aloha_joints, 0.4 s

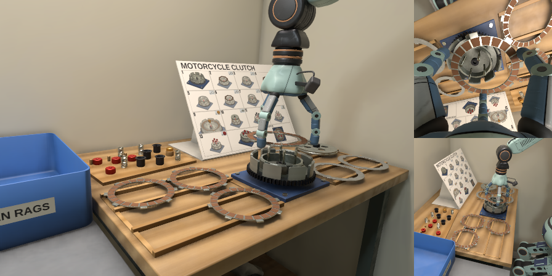R joints -22 3 114 -5 52 -26, 358 145 114, 0 1 -100, 64 77 0, 128, tips 0 -72 147, 62 36 147, -62 36 147. Torso joints 166. Base. Camera -110 584 258, 85 -47 -24, -48 -88 4
[-0.381, 0.057, 1.990, -0.079, 0.916, -0.457, 0.90, 0.000, -0.072, 0.147, 0.062, 0.036, 0.147, -0.062, 0.036, 0.147, 0.166, 0.000, 0.000, 0.000]

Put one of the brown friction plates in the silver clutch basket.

[-0.309, 0.054, 1.991, -0.075, 0.914, -0.590, 0.79, 0.000, -0.066, 0.148, 0.054, 0.031, 0.149, -0.054, 0.032, 0.148, 0.166, 0.000, 0.000, 0.000]
